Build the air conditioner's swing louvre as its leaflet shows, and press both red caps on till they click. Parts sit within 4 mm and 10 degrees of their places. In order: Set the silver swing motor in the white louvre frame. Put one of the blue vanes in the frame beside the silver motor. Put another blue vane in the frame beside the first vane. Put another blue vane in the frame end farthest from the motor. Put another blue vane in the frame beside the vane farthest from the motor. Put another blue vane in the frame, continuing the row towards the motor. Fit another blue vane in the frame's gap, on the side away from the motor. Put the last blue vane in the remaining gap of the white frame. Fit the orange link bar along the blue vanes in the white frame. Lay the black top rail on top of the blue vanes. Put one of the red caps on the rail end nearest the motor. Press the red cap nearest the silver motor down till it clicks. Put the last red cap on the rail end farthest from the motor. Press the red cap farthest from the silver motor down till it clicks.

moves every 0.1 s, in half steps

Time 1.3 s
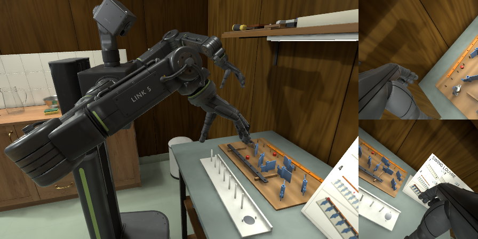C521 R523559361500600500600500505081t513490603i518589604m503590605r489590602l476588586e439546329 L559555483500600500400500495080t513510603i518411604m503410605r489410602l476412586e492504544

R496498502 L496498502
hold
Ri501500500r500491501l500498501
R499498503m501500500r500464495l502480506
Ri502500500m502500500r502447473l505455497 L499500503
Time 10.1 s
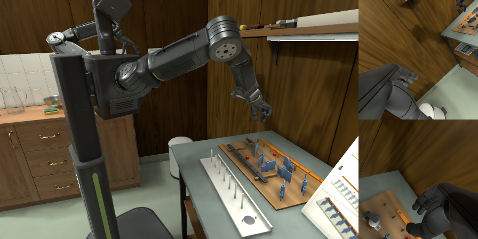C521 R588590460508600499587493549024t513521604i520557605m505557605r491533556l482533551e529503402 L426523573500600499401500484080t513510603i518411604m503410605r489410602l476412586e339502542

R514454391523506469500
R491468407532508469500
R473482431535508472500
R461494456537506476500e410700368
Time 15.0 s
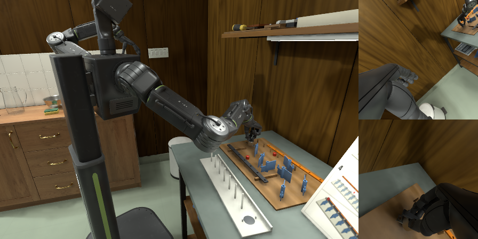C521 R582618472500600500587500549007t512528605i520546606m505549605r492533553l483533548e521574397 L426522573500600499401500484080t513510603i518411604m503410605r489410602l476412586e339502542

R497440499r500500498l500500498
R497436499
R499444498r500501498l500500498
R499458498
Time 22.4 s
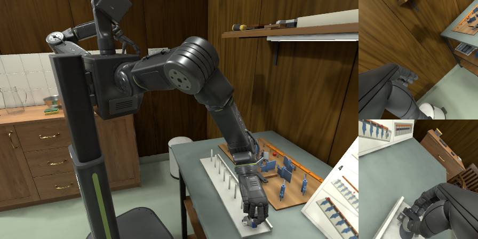C521 R548620359499600500514500401014t513526604i520552605m506553605r492534555l482533550e505516363 L426522573500600500401500484080t513510603i518411604m503410605r489410602l476412586e339501542

Rt500499500i500495500m499500500
Ri500495500
Ri500495500
Ri500494500m500501500
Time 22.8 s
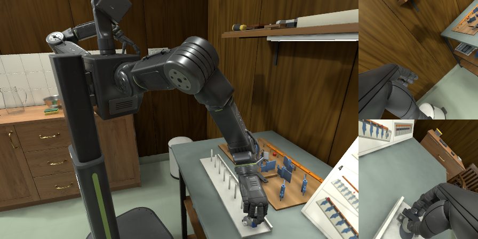C521 R548620359499600500514500401013t513525604i521546606m505553605r492534555l482533550e505516363 L426522573500600500401500484080t513510603i518411604m503410605r489410602l476412586e339502542

Rt500503500i499499500m500499500
Rt501508498i499498498m500497499r500500498l500500499
Rt501509498i499498498m500496499l500500498
R500498500t501508498i499496498m500496499r500500497l501500498
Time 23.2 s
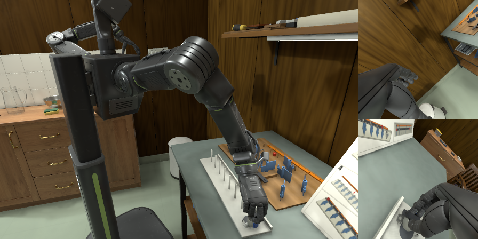C521 R548620359499600500514500401008t512528604i520546605m505551604r492534554l482533549e505516363 L426522573500600500401500484080t513510603i518411604m503410605r489410602l476412586e339502542

R500494500t501506499i499495499l501500498
R500488500i498494498r500500498l501500498
R498482501r500500498l500500498
R497480504t501507498i499494498m500498499r500500498l500500498
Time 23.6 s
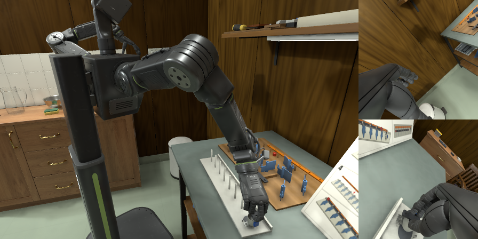C521 R548618359499600500514500401007t512528604i520545605m505550604r492533551l482533546e505515363 L426522573500600500401500484080t513510603i518411604m503410605r489410602l476412586e339501542

R495482509500496500500
R494486514500492500500
R493492517500490500500t502507498r500501499l500501499
R493498519500490500500
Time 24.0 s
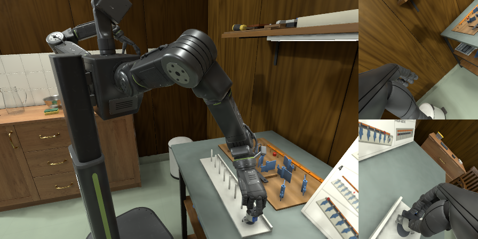C521 R548616361499600500518500402007t512528604i521545606m505550604r492534550l482533545e504513363 L426522573500600500401500484080t513510603i518411604m503410605r489410602l476412586e339501542

hold
Rr499501499l500501499
hold
hold
R498500501500506500500
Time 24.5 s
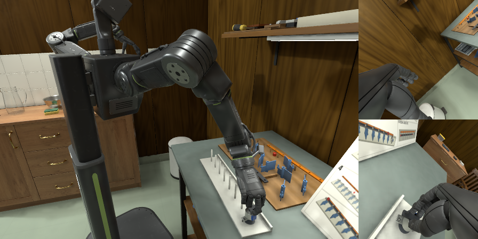C521 R547616362499600500520500402007t512528604i521545606m505550604r491535549l482535544e504513363 L426522573500600500401500484080t513510603i518411604m503410605r489410602l476412586e339501542

R498500501501512502500
R498500501499516503500
R499500498499518503500
R499502498499518503500
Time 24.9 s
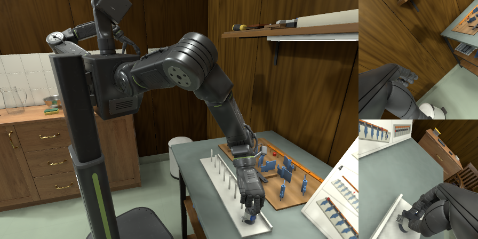C521 R547617362498600500511500401007t512528604i521545606m505550604r491535549l482535544e504514363 L426522573500600500401500484080t513510603i518411604m503410605r489410602l476412586e339502542

R499502498499520503500
R497502499499518503500
R499500498499518503500
R499500498498512501500t503507498m500498499r500501499
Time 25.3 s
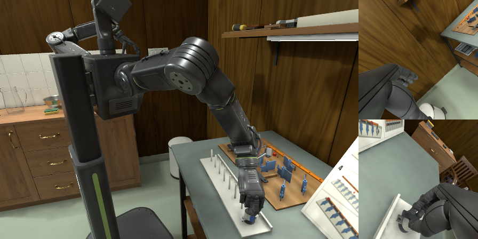C521 R547617362496600500500500400007t512528604i521545606m505550604r491535549l482535544e505516363 L426522573500600500401500484080t513510603i518411604m503410605r489410602l476412586e339502542

hold
hold
R498498501
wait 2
R498498501498502501500
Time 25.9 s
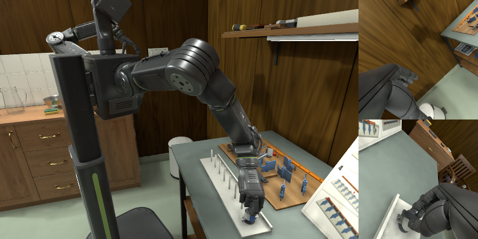C521 R547617362496600499499499400007t513528604i521545606m505549604r491536548l482535544e505517363 L426522573500600500401500484080t513510603i518411604m503410605r489410602l476412586e339502542

R499498498496504500500
R499500498496504500500
R500504500
R498506501498502501500
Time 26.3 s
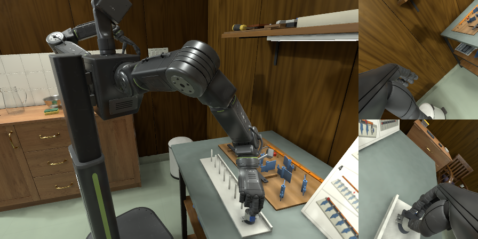C521 R547617362496600497497497400007t513528604i521545606m505549604r491536548l482535544e506518363 L426522573500600500401500484080t513510603i518411604m503410605r489410602l476412586e339502542

R498506501
R498506501
R498506501
R498506501
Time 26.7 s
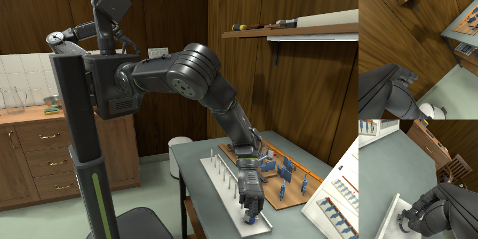C521 R547619362496600497496496400007t513528604i521545606m505549604r491536548l482535544e506520363 L426522573500600500401500484080t513510603i518411604m503410605r489410602l476412586e339502542

hold
hold
hold
R499500498502498499500
R499504498
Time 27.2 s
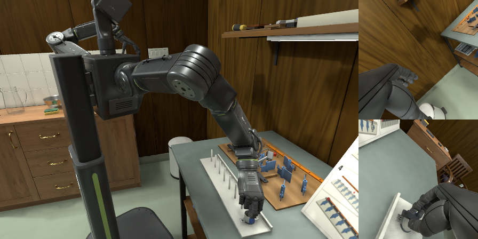C521 R547619362496600497496497400007t513528604i521545606m505549604r491536548l482535544e506520363 L426522573500600500401500484080t513510603i518411604m503410605r489410602l476412586e339502542

R499504498
R500504500
R500502500
hold
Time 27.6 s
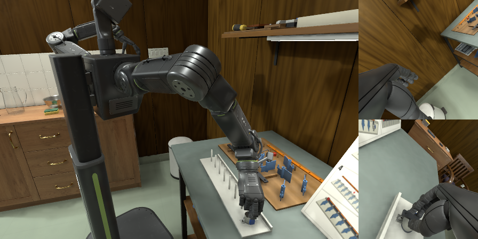C521 R547620362496600497497497400007t513528604i521545606m505549604r491536548l482535544e506520363 L426522573500600500401500484080t513510603i518411604m503410605r489410602l476412586e339501542

hold
Rt501504499i499497499m500499500
Rt500499500i500499500m500499500
Ri500501500m500501500
Rt500498500i500502500m500502500
Rt500498500i500503500m500503500
Rt500497500i500503500m500503500
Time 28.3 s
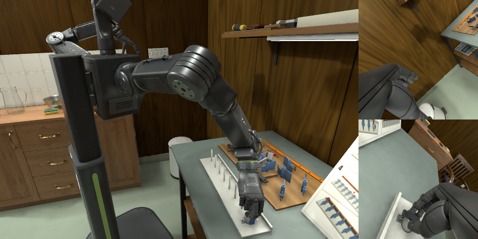C521 R547620362496600497497497400011t512526604i521547606m505551604r491536548l482535544e506520363 L426522573500600500401500484080t513510603i518411604m503410605r489410602l476412586e339502542

Rt500493500i500510499m500506500r500500501l500499502
Rt500495500m500505501r500500503l500499503
Rt500497500i499507500r500498505
Rt501500500r500500503
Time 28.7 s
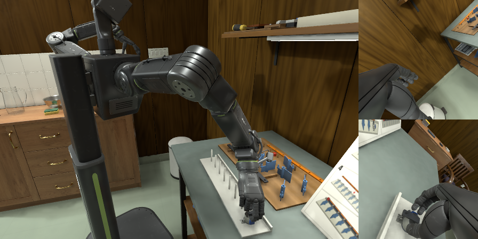C521 R547620362496600497497497400024t512520604i521557605m505557605r491535551l482534546e506520363 L426522573500600500401500484080t513510603i518411604m503410605r489410602l476412586e339502542

R498496501r500500502l500500501
R498494501t500501500r500500502l500500501
Rl500500501
Rl500500501
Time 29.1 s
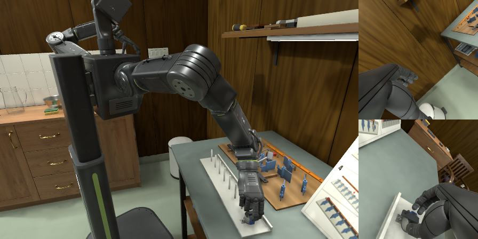C521 R547620362496600497497497400024t513521604i520558606m505557605r491535554l481534548e506520363 L426522573500600500401500484080t513510603i518411604m503410605r489410602l476412586e339501542

Rr500500501l501500501
Rl501500501
hold
Rr500499501l500500501
R499496498t500499500i500501500m500501500
R499478498
R500454500500498500500m500501500
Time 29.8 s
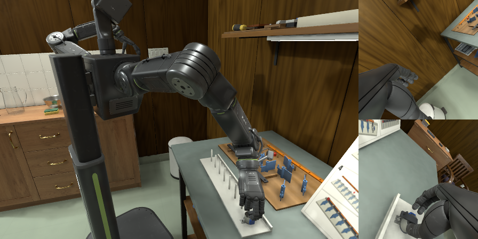C521 R547618361496600497497497400025t512520604i520558606m505558605r491534556l482533549e506519363 L426522573500600500401500484080t513510603i518411604m503410605r489410602l476412586e339502542

R506428508502490499500
R513416518501478497500
R528432535502458495500
R543460548503440492500
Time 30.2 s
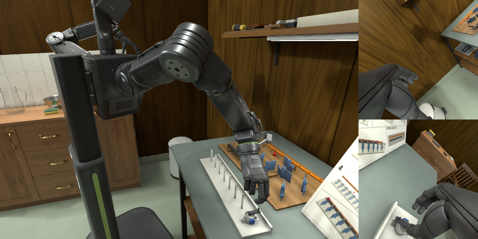C521 R550606365499600498512498401026t512520604i520559606m505558605r491534556l482533549e503510363 L426522573500600500401500484080t513510603i518411604m503410605r489410602l476412586e339501542

R552486557504428489500
R555496560504422489500
R556500562506420488500
R557502563508420489500
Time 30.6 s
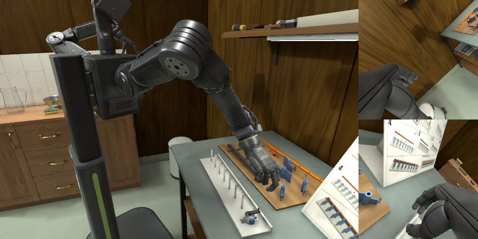C521 R560605375505600501554498416026t512520604i520559606m505558605r491534556l482533549e502508363 L426522573500600500401500484080t513510603i518411604m503410605r489410602l476412586e339501542

R557502563509420491500
R558502561510420493500
R558500561510422493500
R558500561512422492500
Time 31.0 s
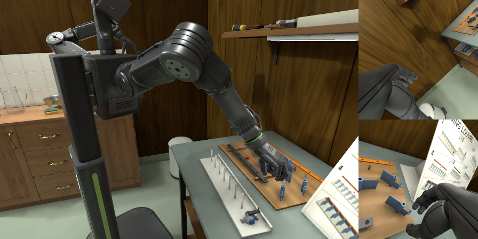C521 R570605386506599508585499448026t512520604i520559606m505558605r491534556l482534549e503509363 L426522573500600500401500484080t513510603i518411604m503410605r489410602l476412586e339502542

R558500561513420494500
R558502561513420496500
R559500558513422498500e541504529
R560500555513424498500e564486558
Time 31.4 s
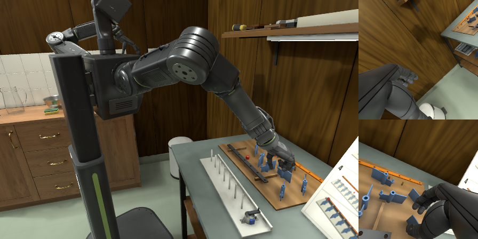C521 R580606396501599517600501491026t512520604i520559606m505558605r491534556l482534549e506511365 L426522573500600500401500484080t513510603i518411604m503410605r489410602l476412586e339502542

R562498555513426498500e586474592
R562498559513426498500e596482611
R555502558512430501500e587502607
R544508554511438504500
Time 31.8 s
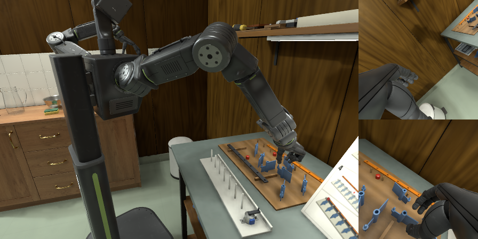C521 R589606405493597522595500532026t512520604i520559606m505558605r491534556l482534549e521508382 L426522573500600500401500484080t513510603i518411604m503410605r489410602l476412586e339502542

R530518539508456503500
R515530522505474502500
R505528506
hold
